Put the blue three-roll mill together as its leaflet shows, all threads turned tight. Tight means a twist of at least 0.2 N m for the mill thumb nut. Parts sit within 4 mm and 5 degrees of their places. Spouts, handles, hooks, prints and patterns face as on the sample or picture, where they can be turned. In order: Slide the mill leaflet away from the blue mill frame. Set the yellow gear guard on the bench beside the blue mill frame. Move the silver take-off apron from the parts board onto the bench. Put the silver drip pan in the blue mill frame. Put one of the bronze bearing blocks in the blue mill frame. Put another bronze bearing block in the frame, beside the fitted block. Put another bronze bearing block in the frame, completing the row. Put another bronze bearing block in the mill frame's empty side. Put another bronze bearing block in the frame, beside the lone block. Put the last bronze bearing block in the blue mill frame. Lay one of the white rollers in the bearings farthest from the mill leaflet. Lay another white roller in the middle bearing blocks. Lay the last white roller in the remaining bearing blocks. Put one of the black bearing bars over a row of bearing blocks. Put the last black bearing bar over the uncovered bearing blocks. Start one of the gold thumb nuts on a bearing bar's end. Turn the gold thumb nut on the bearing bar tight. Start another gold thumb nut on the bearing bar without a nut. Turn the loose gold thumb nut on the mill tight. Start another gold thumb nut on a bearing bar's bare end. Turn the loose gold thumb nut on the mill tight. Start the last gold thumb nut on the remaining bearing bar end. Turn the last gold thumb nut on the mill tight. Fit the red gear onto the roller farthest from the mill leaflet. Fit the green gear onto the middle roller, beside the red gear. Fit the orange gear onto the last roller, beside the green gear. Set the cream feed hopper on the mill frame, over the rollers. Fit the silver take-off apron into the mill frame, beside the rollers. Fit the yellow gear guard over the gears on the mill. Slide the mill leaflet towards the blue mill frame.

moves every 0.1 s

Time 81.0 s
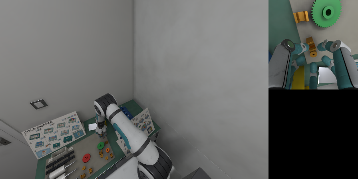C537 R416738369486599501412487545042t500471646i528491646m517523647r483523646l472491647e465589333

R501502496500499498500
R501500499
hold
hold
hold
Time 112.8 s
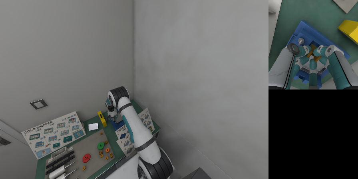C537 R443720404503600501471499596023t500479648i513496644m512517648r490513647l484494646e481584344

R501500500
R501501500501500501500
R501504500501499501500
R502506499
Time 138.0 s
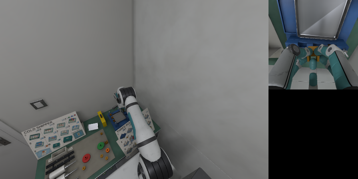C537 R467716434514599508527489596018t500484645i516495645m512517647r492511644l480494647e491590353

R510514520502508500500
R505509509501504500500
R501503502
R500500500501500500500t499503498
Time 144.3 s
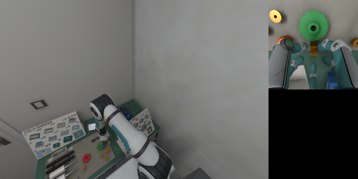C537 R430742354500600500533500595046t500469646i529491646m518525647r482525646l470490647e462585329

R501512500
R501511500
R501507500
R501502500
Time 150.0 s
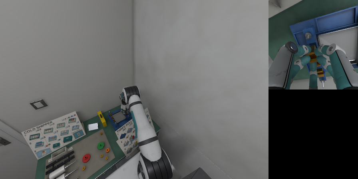C537 R476721428506600501418504556023t500478646i516495644m509513644r488517646l486496643e498590356

R501504497501502499500
R501506497
R501508498501501500500t500505498i499500500m497498498r504491496
R501508499
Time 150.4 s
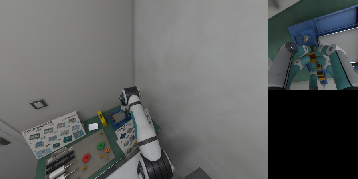C537 R476724428507600502419504558023t500478646i516495644m509513644r488517646l486496643e497591356

R501507499
R501506499
R501503499
R501501499
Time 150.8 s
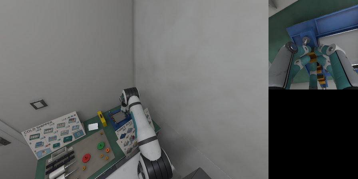C537 R476727428507600502419504558023t500478646i516495644m509513644r487517646l486496644e497593357

hold
hold
R500499499
hold
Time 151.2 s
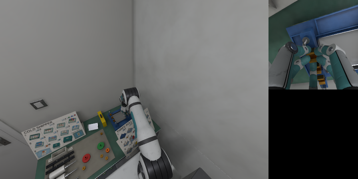C537 R476727427507600502419504558023t500478646i516495644m509513644r487517646l486496644e497593357

hold
hold
R501499499t500502499i499500500m498499499r502496498l501501499
Rt500501500i499500500m500499500r500499500l501500500
Rt500499500i501500500m500501500r500501500l499500500
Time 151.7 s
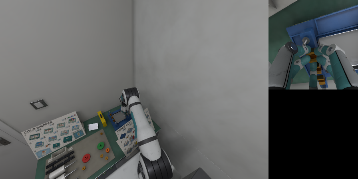C537 R476727428507600502419504558024t500478646i516495645m509513644r487518647l486495643e497593357

Rm501501500r500501500
Rt500499500i502499500r500501500l498499501
Rt500498500i502499500m501502500r499501499l498499500
Rt500495500i504499500m502503500r498502499l496499500
Rt500494500r498502500
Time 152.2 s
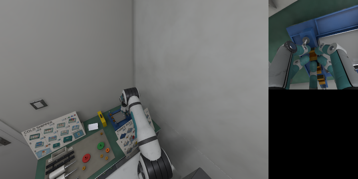C537 R476727428507600502419504558029t500476645i519494644m510515644r486520646l483495644e497593357

hold
Rt500496500
R501498498
R501495498t500497501
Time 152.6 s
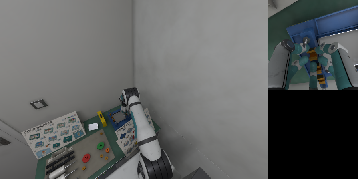C537 R476727427507600502419504558033t500472645i521494644m511517644r485521646l481494644e497593357

R500490499
R500484499t500499501
R500483500t500501501i502499501m502502501r499501500l497499501
R501486500t500503500i504498501m503504502l495498502
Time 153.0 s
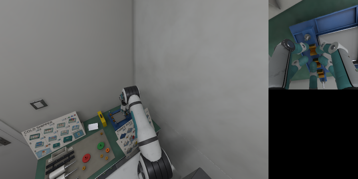C537 R476721428507600502419504558035t500471647i521493645m512517644r485521646l480494644e497589356

R501490500t500502500m504504502l494498502
Ri504499501m503504502
Rl497499501
Ri502499501l498499501
Rm501501500
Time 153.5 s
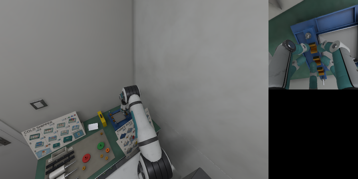C537 R476719428507600502419504558038t500472646i526492646m515522646r484522646l474492646e498588355

Rt500497501i505498502m502503501r498503501l495498502
Rt500482505i519494505m511515505r489515505l481493505
Rt500464505i558481500m524532505r476533505l442481501
Rt500447500i576475486m528538501r472539501l424475486
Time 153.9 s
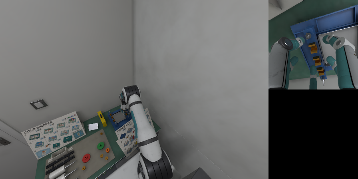C537 R476719428507600502419504558089t500447652i560481652m530542652r469542652l440480653e498588355

Rt500456496i565479479m527537496r473537496l435479479
Rt500473495m518524494r483524494
Rt500489497i515495489l485495489
Ri507498494l493498494
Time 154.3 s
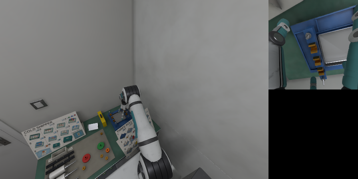C537 R476719428507600502419504558158t500411647i610464631m552571647r448572647l389464631e498588355

Rt500498499
hold
R499498496500499500500t500506500m498497500r502497500
R496497492500497500500t500510500m495494500r504494500
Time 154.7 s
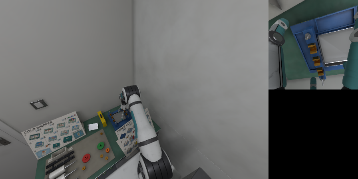C537 R476719426507600502418504557158t500413647i613463629m552571647r449571647l387463629e497588355

R490494484501493500500t500512500m494492500r506492500
R482491474502488501500t500510500m494492500r506491500
R477490466502484501500t500507500m494492500r506491500
R475489463502482501500t500505500m493491500r506491500
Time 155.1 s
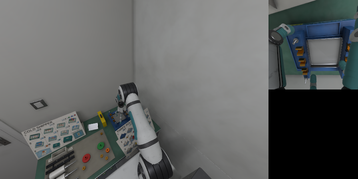C537 R467716415505600506408502540133t500426647i613463629m544560647r456560647l387463629e494579349

R474488462502482501500t500504500m493491500r506491500
R473488461502482500500t500505500m493491500r507491500
R473489461503481500500t500506500m493491500r507491500
R474489461503481500500t500507500m493491500r507491500
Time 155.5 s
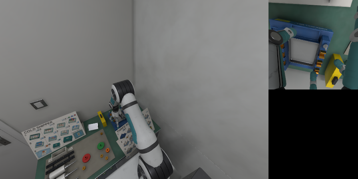C537 R455711398502599512401501512111t500432647i613463629m536550647r464550647l387463629e488569339

R475490461502482500500t500508500m493490500r507490500
R474492461502482500500t500508500m493490500r507490500
R474494461502481500500t500509500m493490500r507490500
R474497461503481500500t500508500m493490500r507490500
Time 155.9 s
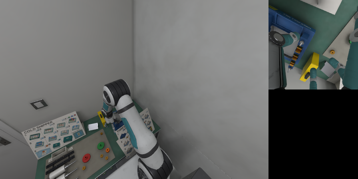C537 R443708381499599516402502483085t500442647i613463629m528538647r472538647l387463629e483563328

R473499461503482500500t500509500m497496500r503496500
R473499461503482499500t500509500m497496500r503496500
R474499461503482499500t500510500m498497500r502497500
R475499460503482499500t500511500
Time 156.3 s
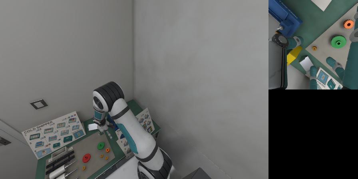C537 R431708363495598521410505456069t500454647i613463629m524533647r476533647l387463629e477560318

R474499461503482499500t500504499i499500501m497496499r503496499l501500500
R474499461503481499500t500511497i496501504m494491497r507491497l503501503
R474499461503481499500t500503500i500500499m501500500r500500499l500500499
R474499461503482499500i501500499m502502501r498502501
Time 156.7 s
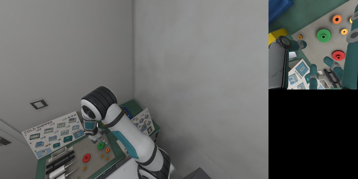C537 R418708346491597524427510433056t500462646i611464631m521528646r479528645l388464630e471559308

R474500460503482498500
R474500460503482498500
R474499461504482498500i503499497l498499498
R474499461504482498500i503499497l498499498
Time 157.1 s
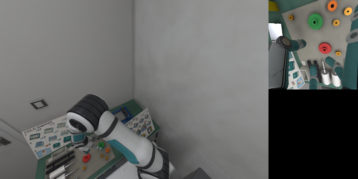C537 R406708328488596527449517416062t500461647i611464631m523531647r477531647l391465633e466560298

R473499461503482498500
R474499461504482497500l496499496
R474501461504482497500
R475505462504482497500
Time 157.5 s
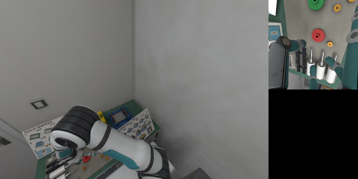C537 R394708311485595529475525406062t500461647i611464631m523531647r477531647l391465633e461563288

R476512464504482497500l498499498
R477518466504482497500
R478522466504482497500
R478524466504482497500l496499496
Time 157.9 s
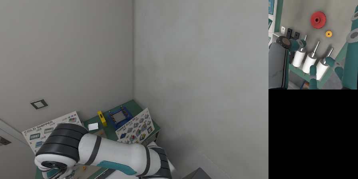C537 R383717295482593530503532405062t500461647i611464631m523531647r477531647l392464633e453572279

R478524467504482497500
R478524467505482496500
R479524467505482496500
R479524467504483496500
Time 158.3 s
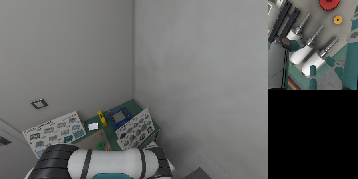C537 R373729281479592532531537413062t500461647i611464631m523531647r477531647l391465633e446586270

R479523468504483497500
R480522470504484497500
R484518476504487497500
R490511484502492498500
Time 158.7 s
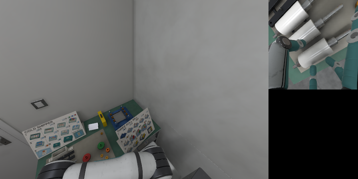C537 R365738269477592533551540424062t500461647i611464631m523531647r477531647l391465633e442600262

R496505492501496500500
R500501497500498500500
hold
hold
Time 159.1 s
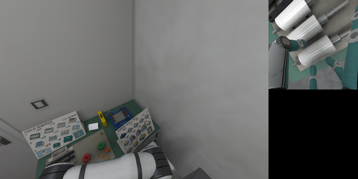C537 R364739267477592533553540425062t500461647i611464631m523531647r477531647l391465633e442602261

hold
hold
hold
R501499501
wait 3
R502502500
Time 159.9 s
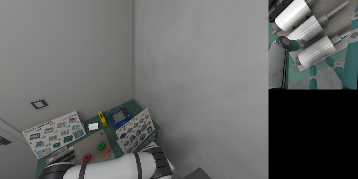C537 R364739268477592533553540425062t500461647i611464631m523531647r477531647l391465633e442602261

R503506500501500501500
R503512500
R503517499
R503518500
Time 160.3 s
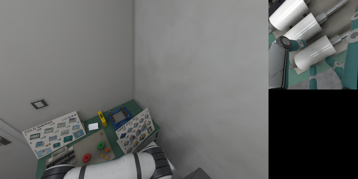C537 R365744267476591533553541426062t500461647i611464631m523532647r477532647l391465633e441606261

R501514501
R501509502
R501504501
hold
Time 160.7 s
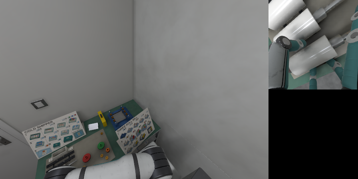C537 R365749268476591533553541426062t500461647i611464631m523531647r477531647l391465633e440611261

hold
Rt500502500i501499499m498499500r501499500
Rt500506500m496496500r503496500
hold
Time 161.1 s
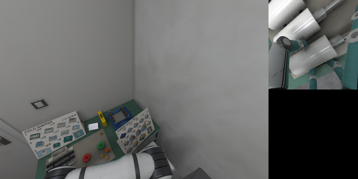C537 R364749268476591533553541426059t500463647i612463630m522530647r478530647l391465633e440611261

Rt500506500i501500499m497496500r503496500
Rt500501500m500500499r503496500
Rt500506498m497495498r503497499
Rt500516493i499501501m491488495r507490495l498500499
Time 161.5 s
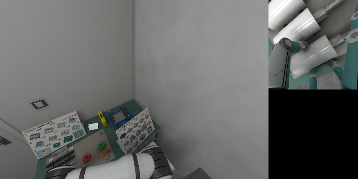C537 R364749268476591533553541426054t500465647i611464631m521530647r480528647l391465633e440611261

Rt500525488i496501503m487481491r512483491l501500501
Rt500527486i494502505m487481490r513481489l505501504
R501499500i494502505r512480490l507502505
Ri496501503m489482491l507502505
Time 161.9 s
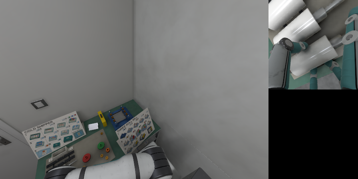C537 R364749268476591533553541426049t500467646i604466637m518527646r482527646l393465635e440611261

R502498500i498501502r511480490l506502504
R502496500i498501501l506502504
R501491500m490482491r510480490l506502504
R501486500l506502504
